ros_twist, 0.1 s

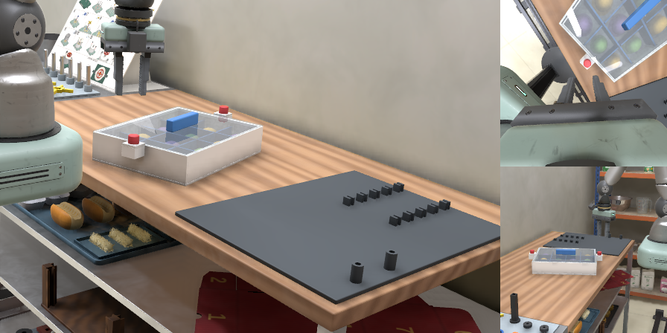R 329 92 178, 0 0 -100, 93 -36 0, 34. Base. Camera -457 -1086 499, 65 69 -31, 74 -66 8

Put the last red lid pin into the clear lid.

twist: {linear: {x: -0.024, y: -0.006, z: 0.039}, angular: {x: 0.00, y: 0.00, z: 0.00}}
gripper: {position: 0.034}
cmd_vel: {linear: {x: 0.000, y: 0.000}, angular: {z: 0.00}}
